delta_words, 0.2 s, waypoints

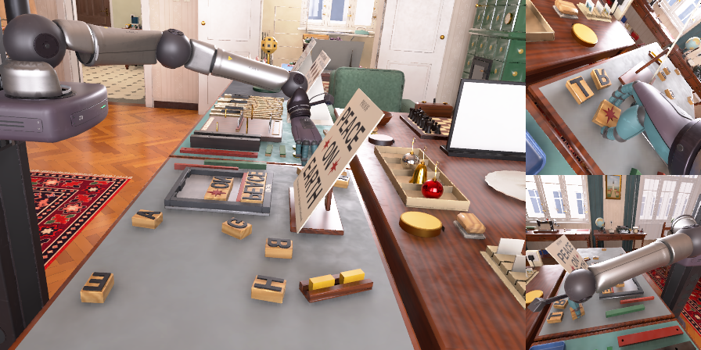R 153 404 1126, 0 100 0, 33 0 -94, 53, tips 15 12 125, 24 80 126, 6 80 126, -10 40 66, -22 39 60. Base. Camera 434, 2 36 93, 100 -5 0

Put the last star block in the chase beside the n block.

R down 4 away 1 tipaway 0 close 7t500504500i500495500m500495500r500500500l500500500 B500500500
